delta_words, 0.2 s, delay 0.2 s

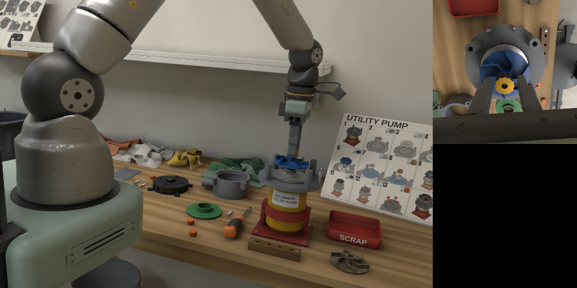R 205 223 868, 0 100 1, -34 1 -94, 35. Base. Camera 448, 2 25 97, 100 -7 0

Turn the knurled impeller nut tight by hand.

R up 1 ccw 55 B500500500
